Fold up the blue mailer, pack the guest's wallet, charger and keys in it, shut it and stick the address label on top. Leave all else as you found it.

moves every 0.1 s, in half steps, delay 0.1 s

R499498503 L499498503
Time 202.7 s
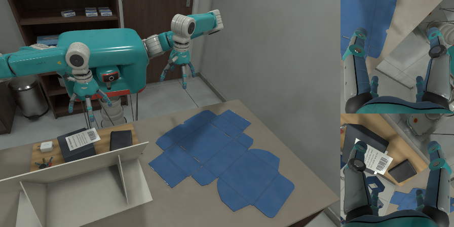C541 R431629407500600500594500534126t500427623i572500623m500572623r428500623e359588400 L515612444500600500406500466126t500573623i573500623m500427623r427500623e552573505

R499492503 L499492503e505506496
R499478503e505506496 L499478503e510508487
R501460502e508504494 L499462503e512502482
R501450502e511494495 L499450503e511494480
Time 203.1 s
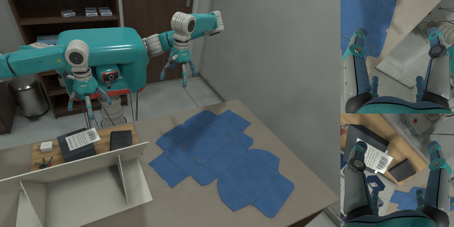C541 R430626407500600500594500534126t500427623i572500623m500572623r428500623e360588400 L515609444500600500406500466126t500573623i573500623m500427623r427500623e553573504

R498444501e508482499 L499442503e507488480
R499450503e506478499 L498450501e504484483
R498458501e504476500 L500458500e503482488
R500458500e504476500 L500458500e503482488
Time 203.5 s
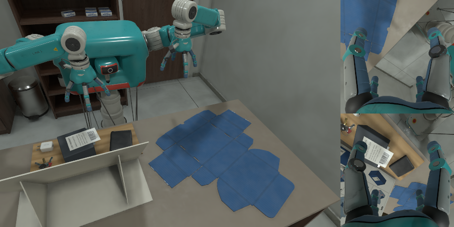C541 R430616407500600500594500534126t500427623i572500623m500572623r428500623e362584399 L515598444500600500406499466126t500573623i573500623m500427623r427500623e554571500

R501456502e507478501 L501456502e503484486
R499464503e506484499 L499464503e504492485
R500478500e504494498 L500478500e504500485
Re504504498 Le504508489
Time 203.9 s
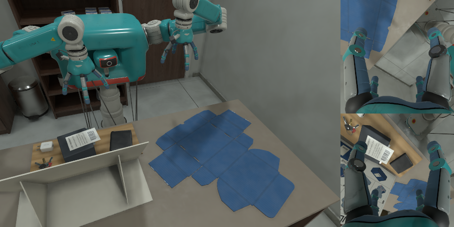C541 R430608407500600500594500534126t500427623i572500623m500572623r428500623e363580399 L515590444500600500406500466126t500573623i573500623m500427623r427500623e555568497

hold
L499498503
hold
hold
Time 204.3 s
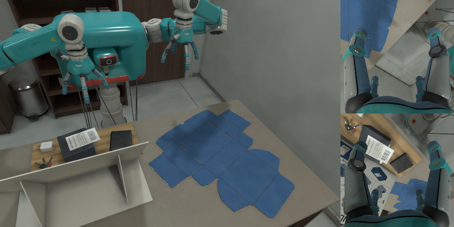C541 R431608407500600500594500534126t500427623i572500623m500572623r428500623e363580399 L515590444500600500406500466126t500573623i573500623m500427623r427500623e555569496

B500500498
B499500494
B498500486
B497500477
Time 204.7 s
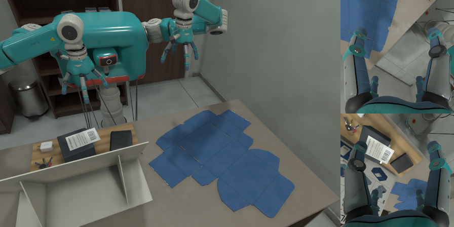C541 R430608407500600500594500533126t500427623i572500623m500572623r428500623e363580400 L515590443500600500406500467126t500573623i573500623m500427623r427500623e555569495

R497496503 L497496503 B496499469
B495498462
R498498501 L497498499 B495497456
R498498501 L499498498 B494496449
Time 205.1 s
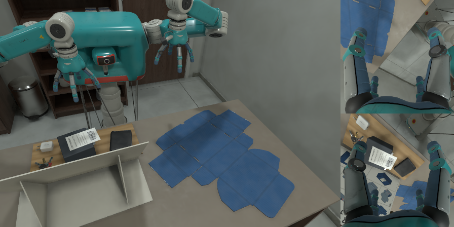C541 R421608408500600500597500524126t500427623i572500623m500572623r428500623e355580406 L508590437500600500403500475126t500573623i573500623m500427623r427500623e554569486

B493495441
B492493435
B492491428
R498498501 L498498501 B491489420
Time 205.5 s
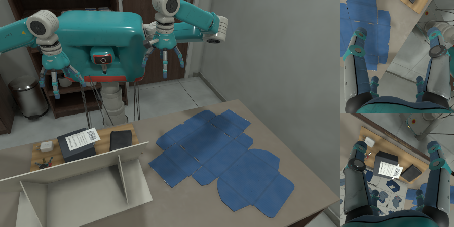C541 R406608412500600500600500509126t500427623i572500623m500572623r428500623e341580419 L497590427500600500400500490126t500573623i573500623m500427623r427500623e550569469

B491487414
B491485407
L500498500 B492483401
L497498499 B492481396
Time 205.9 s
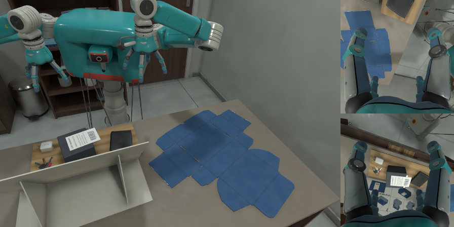C541 R388608421500600500599500489126t500427623i572500623m500572623r428500623e326580440 L480590417500600500401500510126t500573623i573500623m500427623r427500623e540569449

R498498501 B493479396
B493477395
B493474397
R497498499 B492471402
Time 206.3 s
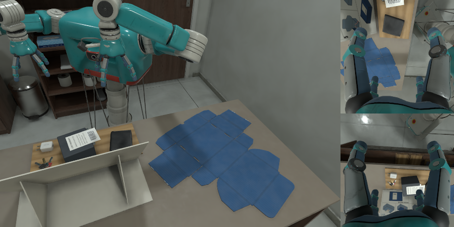C541 R367608435500600500593500464126t500427623i572500623m500572623r428500623e312580469 L455590408500600500406500535126t500573623i573500623m500427623r427500623e521569423

B492469402
B492466401
B492464405
B492461409
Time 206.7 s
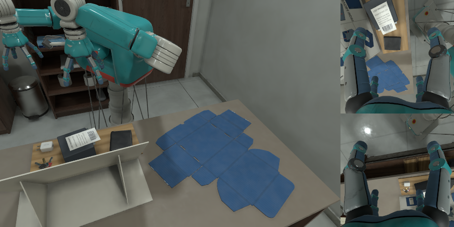C541 R351608452500600500582500443126t500427623i572500623m500572623r428500623e306580498 L430590405500600500417500556126t500573623i573500623m500427623r427500623e498569403

B493459415
B493456425
B493453434
B493451441
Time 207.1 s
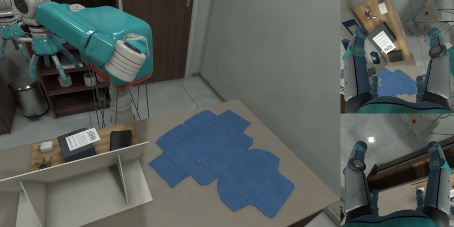C541 R339608469500600500568500427126t500427623i572500623m500572623r428500623e306580525 L406590406500600500432500573126t500573623i573500623m500427623r427500623e472569389

B493449448
B493446455
B494445461
L503496501 B494443468
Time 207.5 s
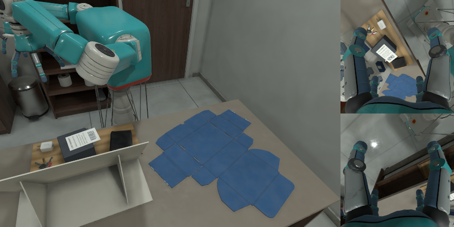C541 R334608481500600500557500418126t500427623i572500623m500572623r428500623e309580542 L392590409500600500443500582126t500573623i573500623m500427623r427500623e454569384

R500498500 L501498502 B495442483
B495441491
hold
B491440501
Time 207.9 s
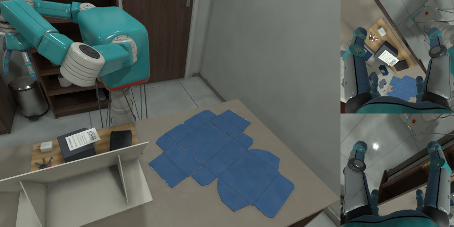C541 R332608486500600500552500415126t500427623i572500623m500572623r428500623e311580550 L386590410500600500447500585126t500573623i573500623m500427623r427500623e444569381

B484439506
L509496500 B475442493
B467444489
B460445493
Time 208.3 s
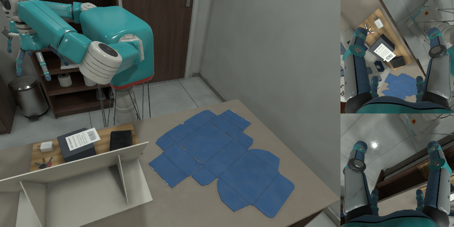C541 R339608484500600500557500418126t500427623i572500623m500572623r428500623e313580547 L397590412500600500442500582126t500573623i573500623m500427623r427500623e456569386

B453446497
B447447499
B440449502
B435451504
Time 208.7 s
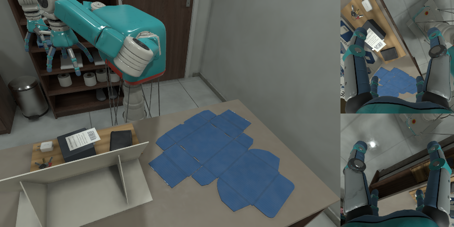C541 R357608491500600500562500421126t500427623i572500623m500572623r428500623e326580552 L419590423500600500438500578126t500573623i573500623m500427623r427500623e477569398

B430453506
B427455508
R503498501 L503496501 B423458510
B422460510
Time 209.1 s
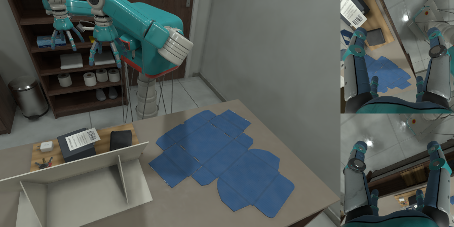C541 R382608502500600500568500427126t500427623i572500623m500572623r428500623e346580560 L450590440500600500431500573126t500573623i573500623m500427623r427500623e509569420

B421463511
B422465510
R499498498 B423467511
B426470510
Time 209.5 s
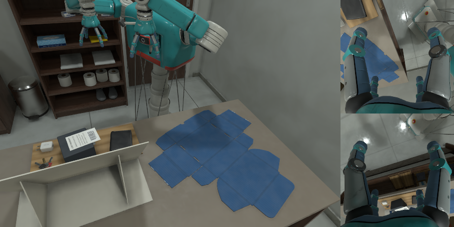C541 R409608518500600500575500434126t500427623i572500623m500572623r428500623e367580571 L483590462500600500425500566126t500573623i573500623m500427623r427500623e543569448

B428472510
L500498500 B432474507
B438477504
B444478502
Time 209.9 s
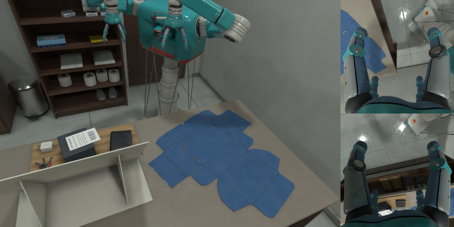C541 R432608534500600500580500441126t500427623i572500623m500572623r428500623e386580583 L510590484499600500419500559126t500573623i573500623m500427623r427500623e572569476

B450480500
B456481497
B465483493
B473484490
